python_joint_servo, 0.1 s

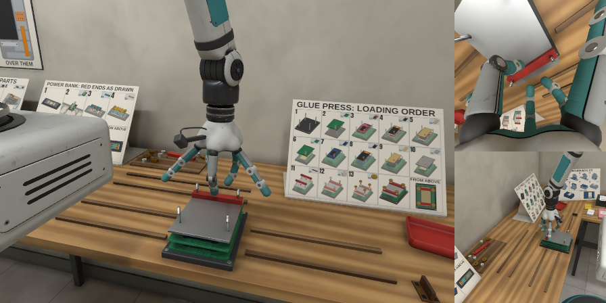R joints 25 28 126 0 26 -25, 436 -172 99, 1 0 -100, 100 0 1, 42, tips 0 -29 147, 113 -36 129, 17 23 147, -17 24 147, -112 -36 130. Torso joints 737. Base. Camera -93 -298 361, 93 19 -32, 22 -98 4
arm.servo_j([0.431, 0.485, 2.204, 0.004, 0.445, -0.434])
arm.gripper.move(0.042)
arm.move_thumb(0.000, -0.029, 0.147)
arm.move_index(0.113, -0.036, 0.129)
arm.move_middle(0.017, 0.023, 0.147)
arm.move_ring(-0.017, 0.024, 0.147)
arm.move_little(-0.112, -0.036, 0.130)
torso.move(0.737)
base.move(0.000, 0.000, 0.000)

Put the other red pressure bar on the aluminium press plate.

arm.servo_j([0.432, 0.424, 2.209, 0.003, 0.505, -0.434])
arm.gripper.move(0.041)
arm.move_index(0.113, -0.037, 0.129)
arm.move_ring(-0.017, 0.023, 0.147)
arm.move_little(-0.113, -0.036, 0.129)
